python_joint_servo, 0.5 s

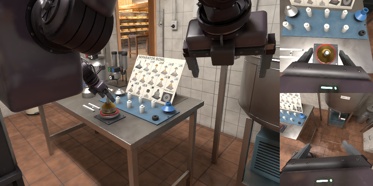R joints 153 2 79 143 84 28 -73, 272 -420 1154, 66 15 -73, 30 -95 8, 110. L joints 17 72 -43 126 -42 -45 -74, 448 253 878, 55 -3 -83, -6 -100 0, 90. Torso joints 757. Base. Camera -118 -564 1250, 66 67 -34, 70 -71 -4
right.servo_j([2.678, 0.030, 1.375, 2.491, 1.461, 0.487, -1.267])
right.gripper.move(0.110)
left.servo_j([0.295, 1.256, -0.753, 2.197, -0.733, -0.788, -1.295])
left.gripper.move(0.090)
torso.move(0.757)
base.move(0.000, 0.000, 0.000)

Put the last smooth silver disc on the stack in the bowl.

left.servo_j([0.457, 1.194, -0.646, 2.015, -0.996, -0.695, -1.166])
left.gripper.move(0.093)
